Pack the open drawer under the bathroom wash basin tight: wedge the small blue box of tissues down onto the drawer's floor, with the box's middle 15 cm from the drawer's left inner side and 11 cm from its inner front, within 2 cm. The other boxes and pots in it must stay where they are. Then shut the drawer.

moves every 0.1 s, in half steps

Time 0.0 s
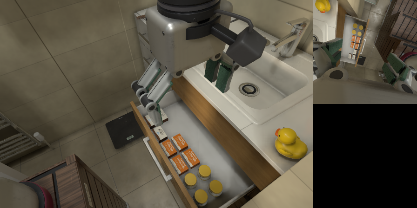C551 R512557300501600500412501453112

R500498497
R500500503500498500500
R500502513500494497500
R503510529500488497500
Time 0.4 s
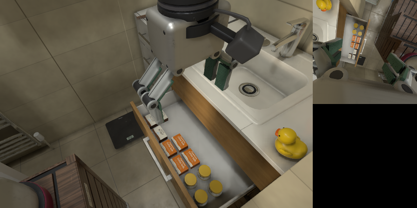C551 R512558302502600500413502450112

R506518547499482496500
R511528569498474494500
R512534586498468491500
R512538595499466490500
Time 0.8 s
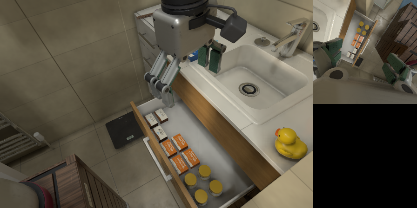C551 R514565318506600499425504434112

R513538596499464490500
R514538598499464490500
R513538599499464490500
R513538599498464488500
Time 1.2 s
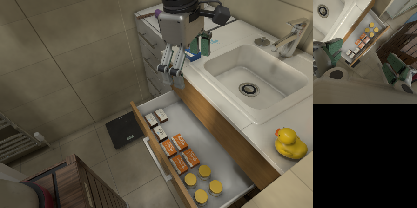C551 R517573339513599499445506417112

R514538598498464488500
R514538598499464490500
R514538598499462490500
R513538599499462490500
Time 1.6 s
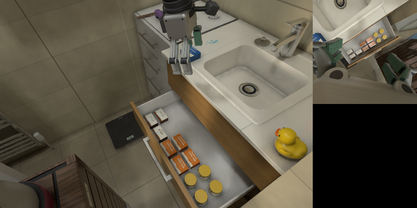C551 R520581358519598500466507406112

R513538599499464490500
R515538599501464489500
R515538599501464489500
R514538598499464490500
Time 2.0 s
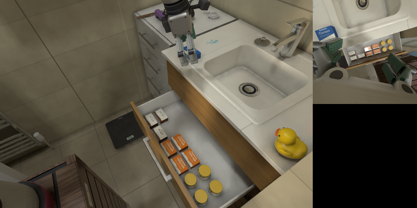C551 R523591382526596505495507400112

R514538598499462490500
R515538599499462490500
R515538599499464490500
R514538601499464490500
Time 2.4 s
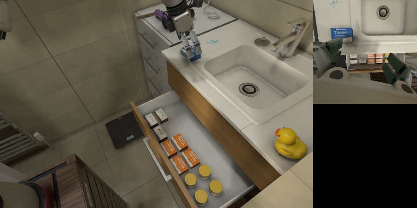C551 R526600403530595510522504402112

R514536598499464490500
R512532589499466490500
R513528575501472492500
R508520556502478493500
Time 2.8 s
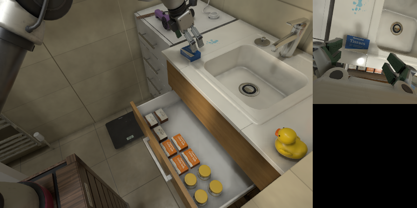C551 R529607422533593516543500410112

R505512535502486496500
R504502517502492499500
R504498505502496499500
R500496497
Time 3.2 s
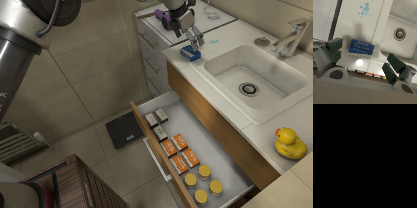C551 R529608425533593518548500412112

hold
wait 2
R500494497
R500492497
R499490496
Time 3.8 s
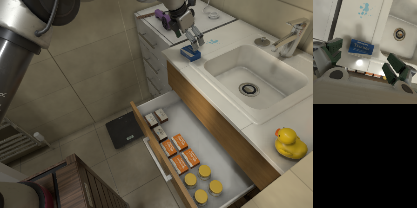C551 R529608425533593518548500412112

hold
hold
R500496497
hold
R499502498
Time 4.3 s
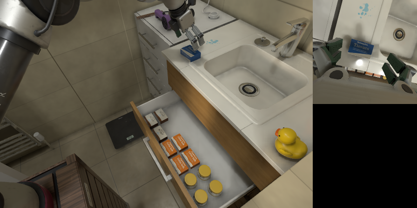C551 R529608425533593518548500412112

R498512501
R501530507500502500500
R502544512
R501552510
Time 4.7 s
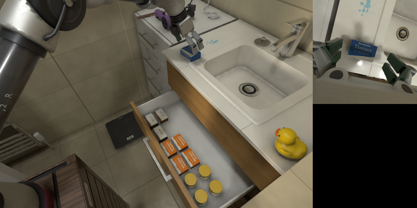C551 R530616427533593518547500412112

R502548506500500500500
R503538503
R503528500
R500512497
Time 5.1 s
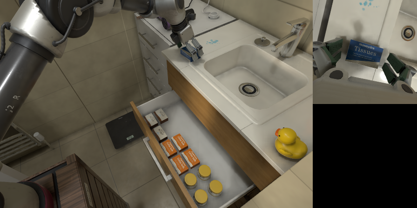C551 R530624428533593517547500412112

hold
hold
R499496498500500500460
R499496498500500500460
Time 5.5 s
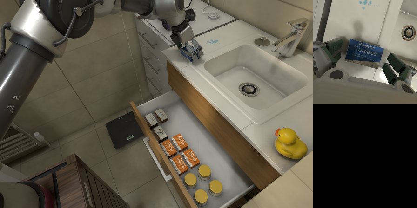C551 R530624428533593517547500412112

R500496497500500500460
R500496497
R500496497500500500460
R497498497500500500490
R497498497500500500490
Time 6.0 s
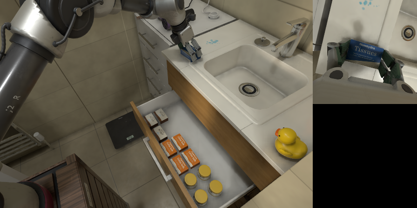C551 R531624428533593517547500412085

R497498497500500500490
hold
R500498497
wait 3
R497488497
R496476495
R487454487
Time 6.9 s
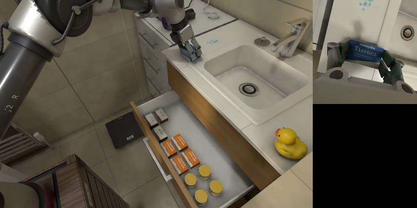C551 R530622428533593517547499412085

R477440475
R455448452
R435472432
R423486421
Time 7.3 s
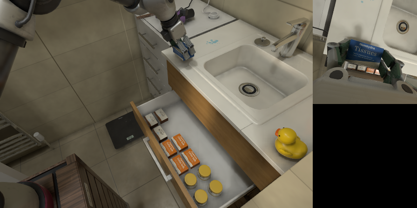C551 R519614417533593518547500412085

R423494418
R426504418
R430518423501500502500
R441538432
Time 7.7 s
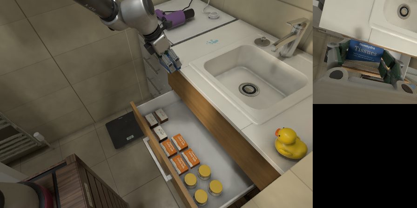C551 R505617401533592518547501412085

R455556444
R471568456
R482572466
R489572475500500500500
